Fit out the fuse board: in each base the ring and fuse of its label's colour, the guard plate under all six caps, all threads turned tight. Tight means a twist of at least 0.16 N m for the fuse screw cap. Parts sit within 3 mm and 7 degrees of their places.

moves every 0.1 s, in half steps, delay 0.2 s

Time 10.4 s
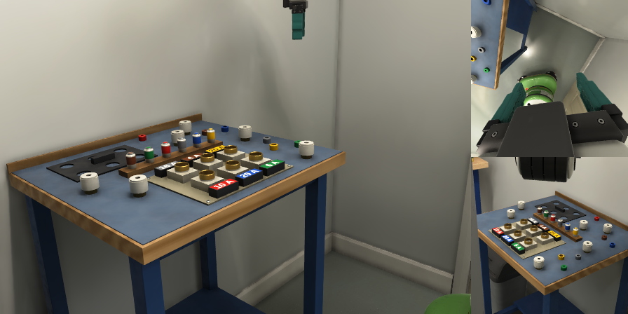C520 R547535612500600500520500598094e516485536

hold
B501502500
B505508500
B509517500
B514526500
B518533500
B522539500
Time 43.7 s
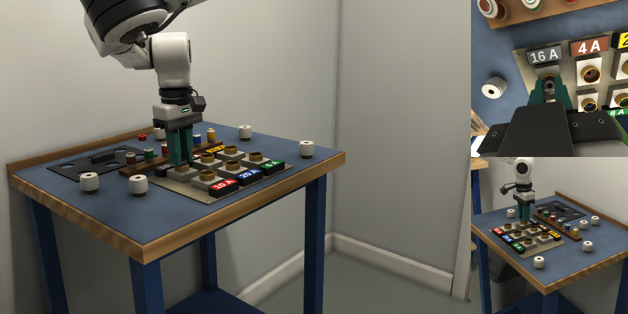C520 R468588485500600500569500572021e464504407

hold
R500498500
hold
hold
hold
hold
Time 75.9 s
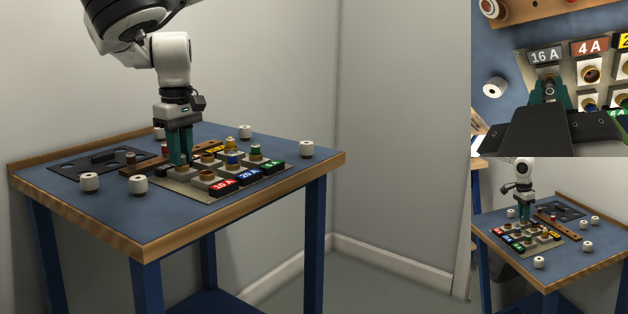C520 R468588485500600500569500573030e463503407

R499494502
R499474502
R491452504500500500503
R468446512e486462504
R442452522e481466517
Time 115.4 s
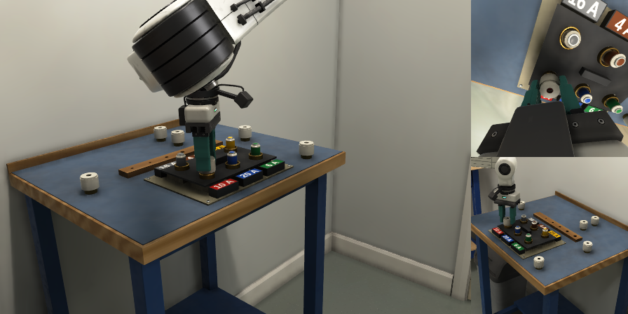C520 R482586471500600500539500592036e481514390

R500500500502622501500
R500500500502622501500
R500500500500622500500
R500500500499618502500
R500500500500614500500e476462523
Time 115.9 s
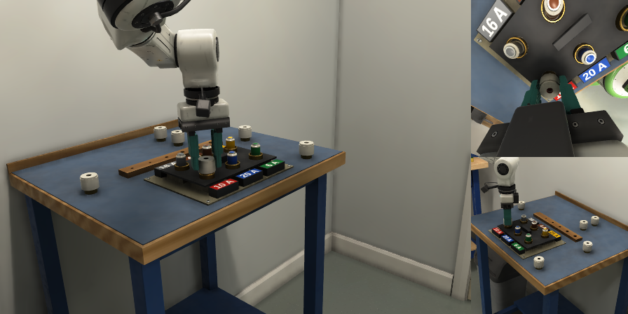C520 R482586472500600500599499516036e470498395

R500500500500612500500e493488505
R500500500502610501500e502500497
R500500500500610500500e496492500
R500500500502610501500e497492501
R500500500502612501500e500498500
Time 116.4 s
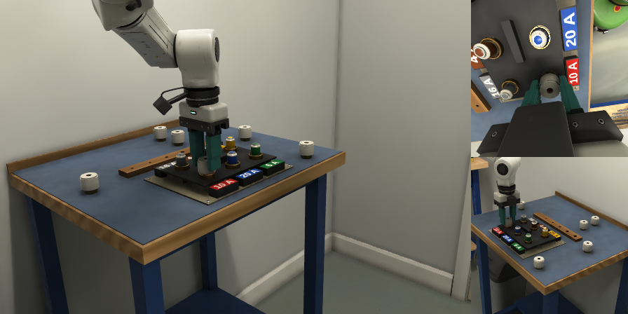C520 R482586472501600500556499417036e465490400

R500500500502612501500e502502501
R500500500502612501500e501498498
R500500500502610501500e501498498
R500500500502604501510e507508492
R500498500502566501507e510510487
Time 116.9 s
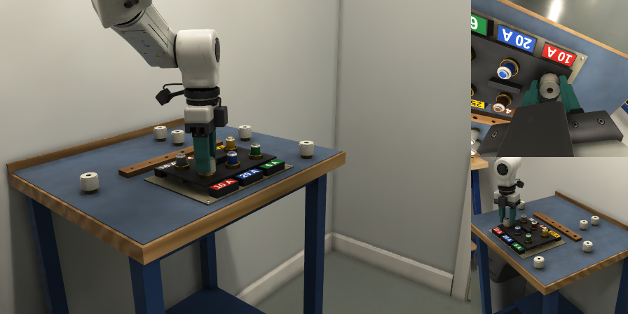C520 R482586471500600499460500409036e464489401

R500498500500526500500
hold
hold
R500500500
R500500500502492501500
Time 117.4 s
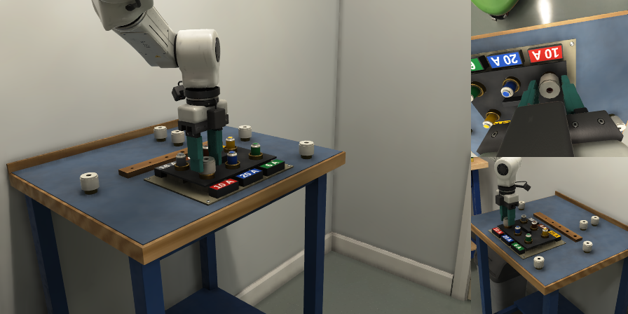C520 R482586471500600499434499425043e465490400

R500500500502456501500
R500500500500416500500
R500500500500396500500
R500500500500394500500
R502498501500394500500
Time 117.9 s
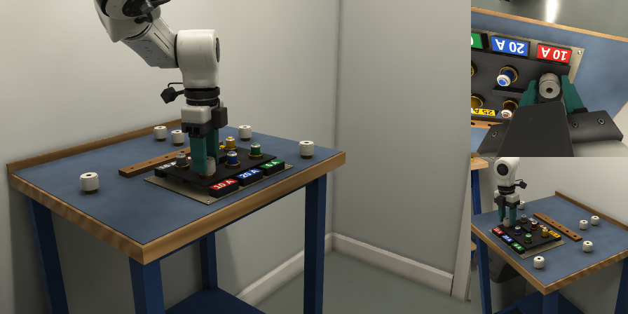C520 R482586471500600500470500405043e468495397

R502500501500392500500e549570477
R500500500500392500500
R500500500500394500500
R500500500500394500500
R500500500500394500500
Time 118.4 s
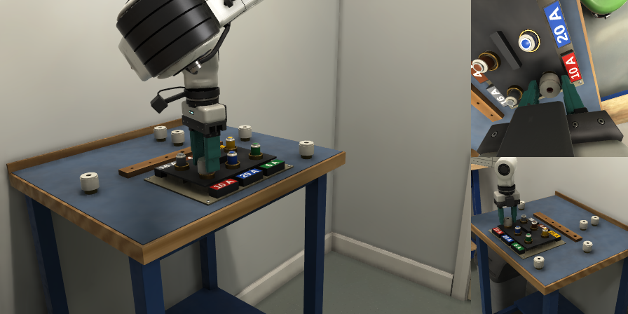C520 R482586471500600500570500428043e483516389

R500498500500392500500
R502500501498392499500
R500500500498394499500
R500500500500402500482e538544510
R500500500500436500500e514516503
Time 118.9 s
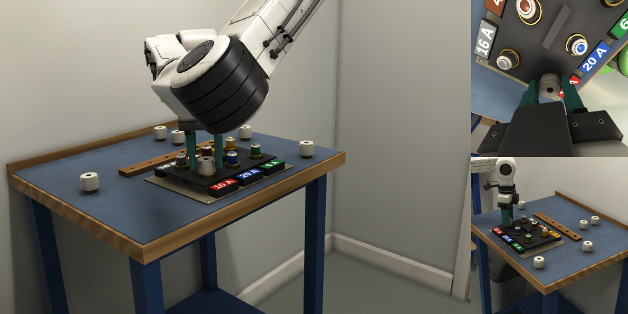C520 R482586472500600500600500509043e494530389

hold
hold
hold
hold
R500498500499508502500
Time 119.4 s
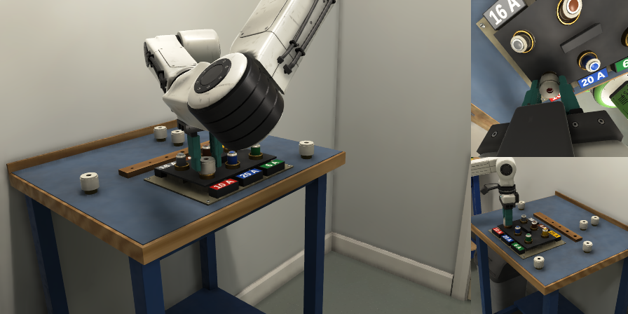C520 R482586472501600500589499545034e499535391

R500498500499544502500
R500500500500584500500
R500500500500604500500
R500500500500608500500
R500500500500608500500
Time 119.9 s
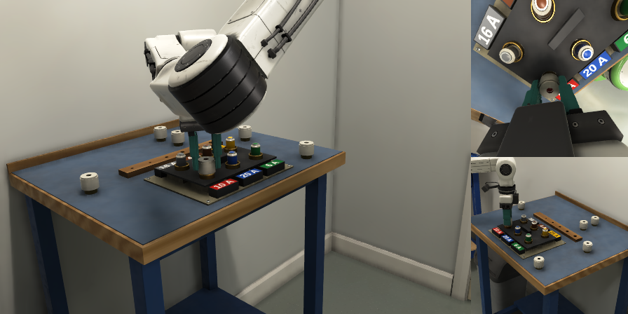C520 R482586471501600500600499506034e494529390

R500500500502608501500
R500500500502608501500
R500500500499608502500
R500500500501608503500
R500500500502608501500
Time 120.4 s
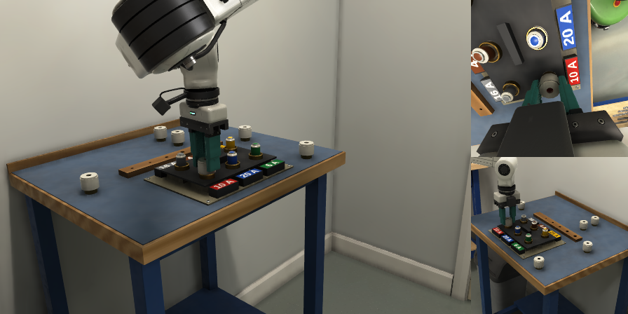C520 R482586471501600500560500420034e479511390

R500500500500610500500e460442526
R500500500500606500500
R500500500500584500500
R500498500500560500500
R500498500500532500500
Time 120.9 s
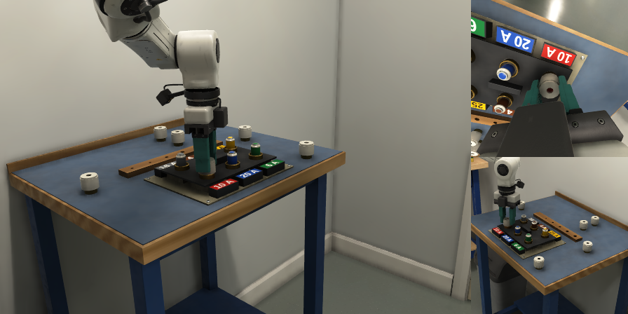C520 R482586471500600500469500405034e468495397

hold
R500498500500506500500
hold
R500498500500506500512
hold
hold
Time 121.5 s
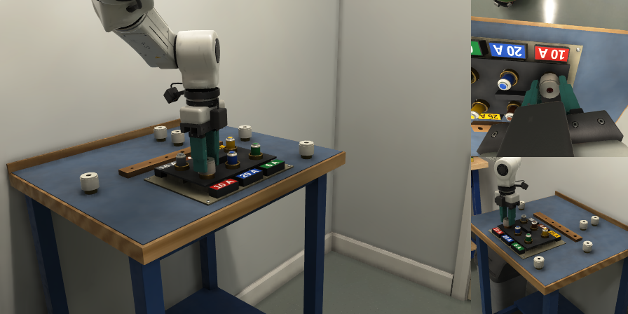C520 R482586471500600500452500412035e465491400

hold
hold
hold
R500498500
R500480500e509502489
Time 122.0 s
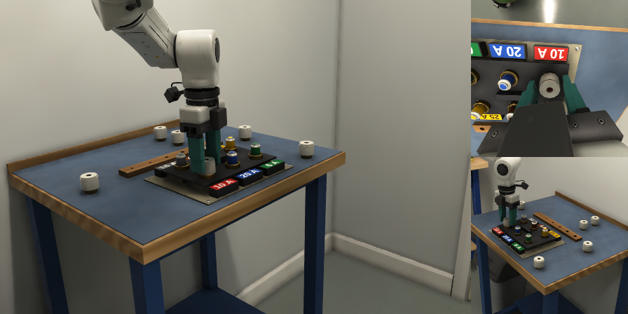C520 R482586471500600500450500413047e465490400

R496460500500492500503e520506472
R469458499500456500500e527510464
R438468500500418500500e524512470
R418482500500398500500
R408492501500394500500
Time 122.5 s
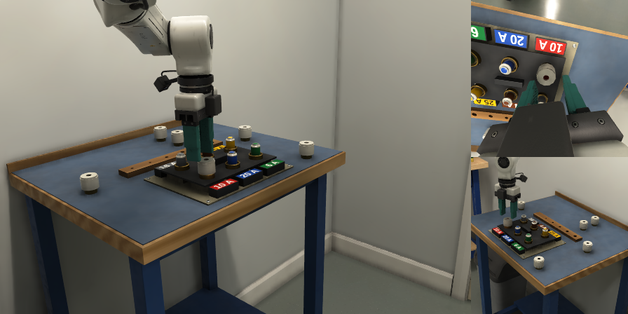C520 R476578471500600500478500402050e469492394

R404500499500392500500
R404504499500394500500
R404506499499394502500
R406510500499394502500e493530521
R406512500499394502500e490530526
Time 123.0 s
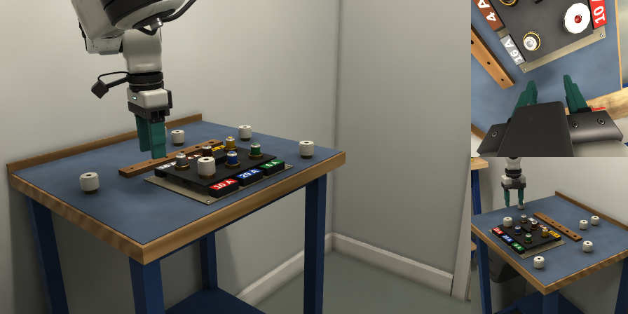C520 R453578471501600500562500421050e472499393

R406514500500394500500e488530530
R413518500500394500500e487528532
R422520500499394502500e487526532
R440520501499394502500e491528529
R456520501499402502500e497526521
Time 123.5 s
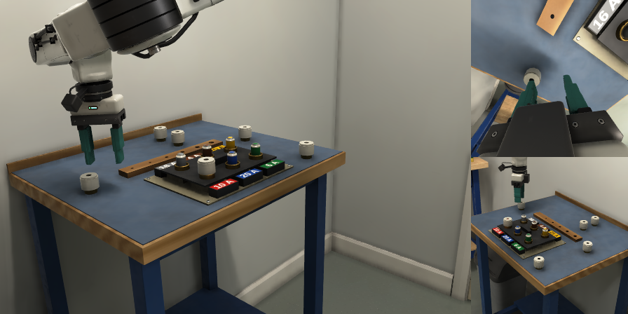C520 R429582472501600500600499508050e469507400

R478512499499438502500
R493504501499476502500
hold
hold
R500516500
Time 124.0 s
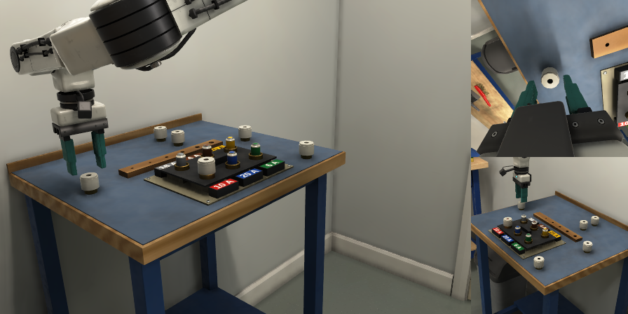C520 R421585472500600500579500561050e468512405

R500532500
R502536501
R503528499500500500475
R503516499
hold
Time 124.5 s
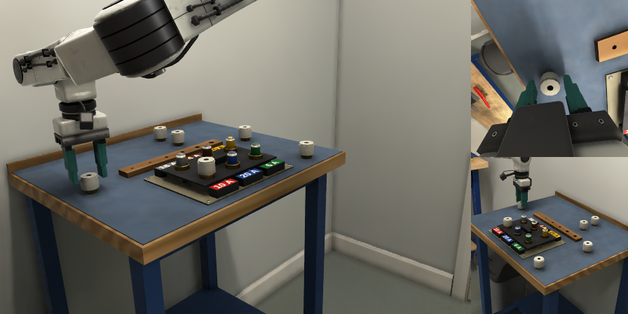C520 R421591472500600500580500560050e468515406

hold
hold
hold
R502496501
R510484503
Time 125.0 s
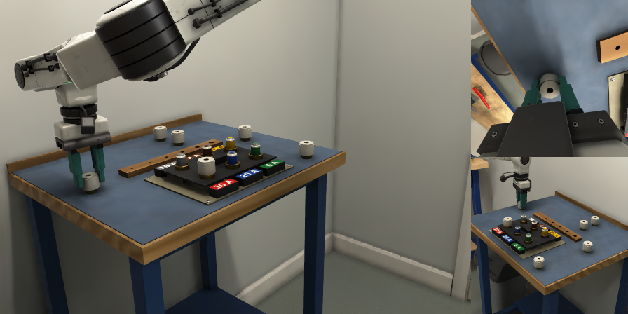C520 R421593472500600500580500560035e469516407

R521470507502494501500
R542460512500458500500e511496481
R557460516500418500500e514506483
R571462521501398498500e519518486
R576464524501394498500
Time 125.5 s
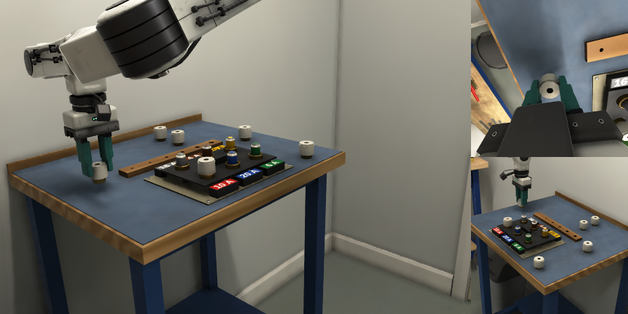C520 R429585474499600500558500581034e471515403

R580468524501394498500
R582472525498394499500
R582476525498394499500e526550510
R582478525500394500500e530552517
R579482523501394498500e534560521
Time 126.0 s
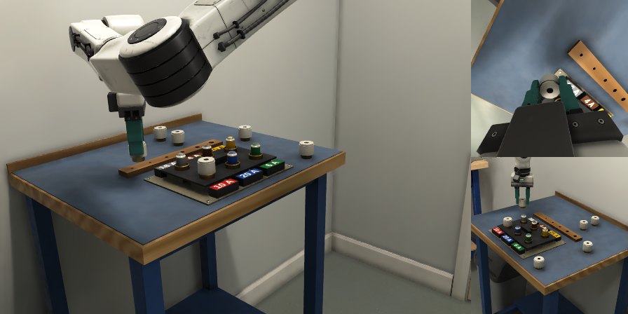C520 R450577480499600500467500594034e478526403

R571488521501394498500e534560526
R555498517500394500500e523540520
R539504512500402500500e524536518
R521510507501436498500e519524511
R508512502e504504500
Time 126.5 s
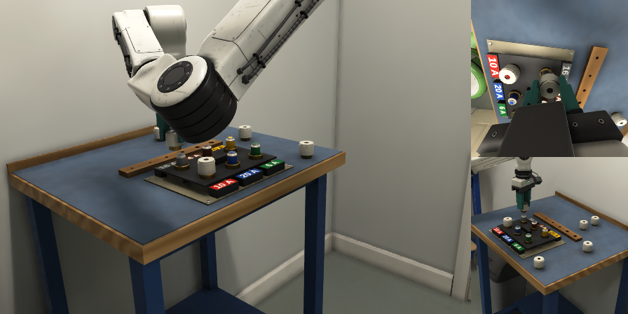C520 R467575485499600500404499528034e486539408

R502506501500496500500e496492495
R500502500
hold
hold
R500512500500476500500e498496495
R501526498500456500500e507502495
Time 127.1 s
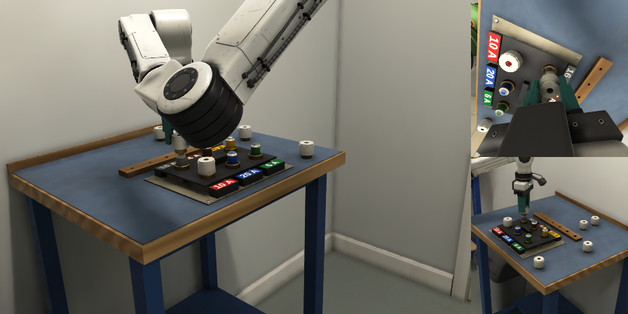C520 R468577485500600500401500517034e487540407

R499532497500466500500e514510499
R500526500e512510500
R500518500
R500512500500508500500
R500506500500550500500
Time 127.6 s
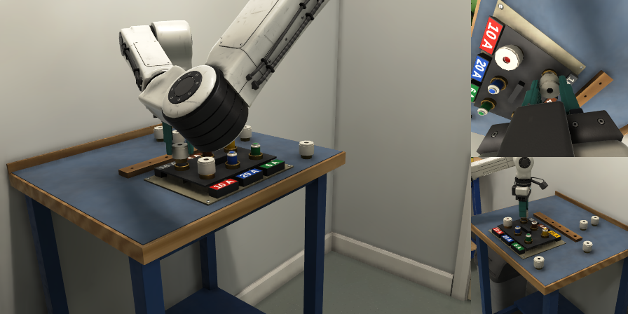C520 R468583485500600500400500496034e489541407

R500502500500596500500e459448484
R500502500499618502500
R500502500499622502500e450430488
R500502500499624502500
R500502500499624502500
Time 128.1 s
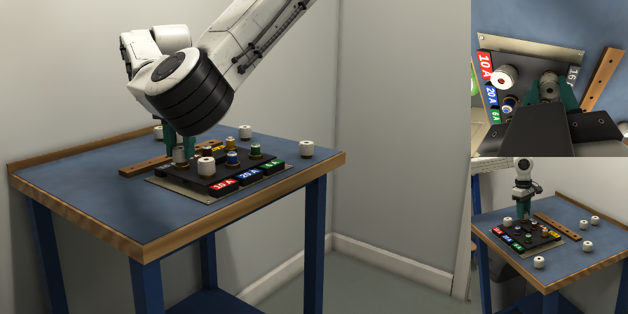C520 R468584485500600500413500550034e482533404

R500502500499620502500
R500502500499616502500
R500502500502616501500
R500502500502620501500
R500502500501622503500
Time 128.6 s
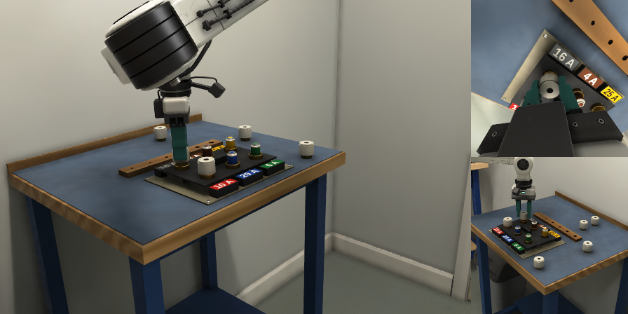C520 R468584485500600500514500599034e470514403

R500500500502624501500
R500500500500624500500e470444517
R500500500500622500500
R500500500502622501500e475446520
R500500500502624501500
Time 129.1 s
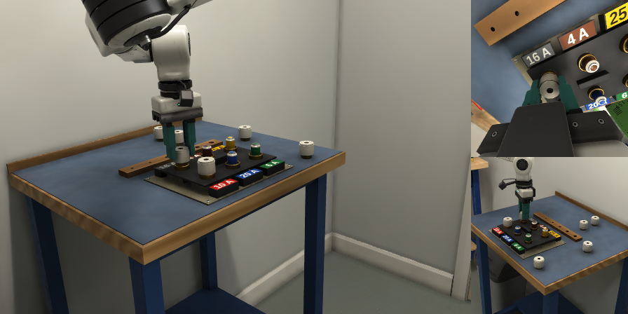C520 R468584485500600500595500531034e463500407

R500500500500624500500
R500500500500622500500e479450525
R500500500502622501500
R500500500502622501500
R500500500500622500500
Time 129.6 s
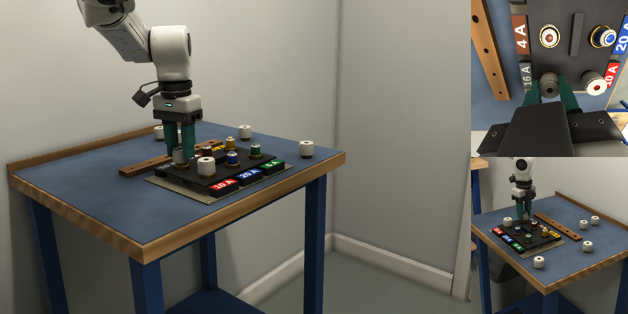C520 R468585485501600500578500437034e458490412

R500500500502622501500e487460527
R500500500502622501500
R498500499502622501500
R500500500502622501500e491464529
R500500500502620501510
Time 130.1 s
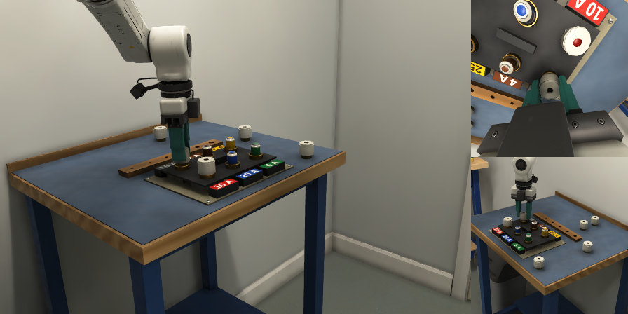C520 R468585485501600500467500406034e454478420

R500500500502582501500
R500500500502536501500
hold
hold
R500498500500498500500
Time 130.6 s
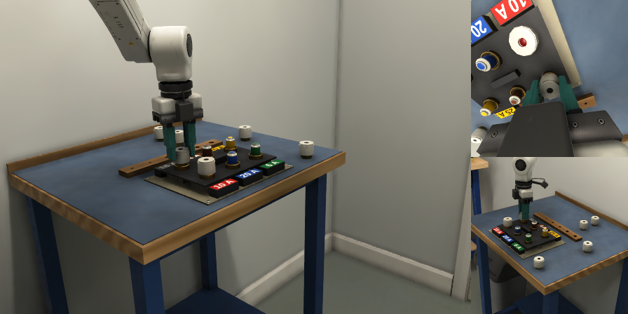C520 R468585485500600500414500450037e453473424

R500498500500496500500
R500500500500460500500
R500500500500412500500e504520484
R500500500500384500500
R500498500500378500500
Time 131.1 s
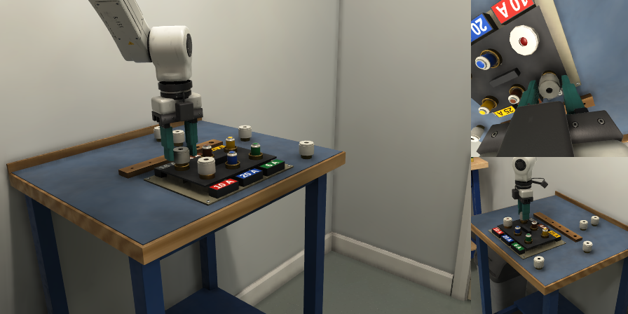C520 R468585485500600500420500441044e453474423

R502500501500378500500
R500500500500378500500e511534476
R500500500500378500500
R500498500500378500500
R502500501500376500500e515544477
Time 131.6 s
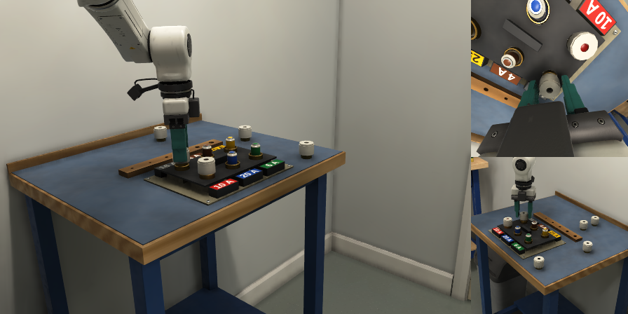C520 R468585485500600500515500401044e456483416

R502500501500376500500
R500500500500378500500
R500498500500378500500e520544481
R500500500498378499500
R500500500498378499500
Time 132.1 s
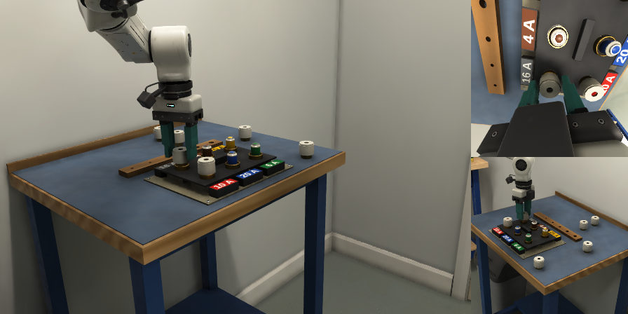C520 R468585485500600500596500471044e460495409

R500500500500378500500e525552484
R500500500500378500500
R500500500500378500500
R500500500500376500500e533556491
R502500501500378500500
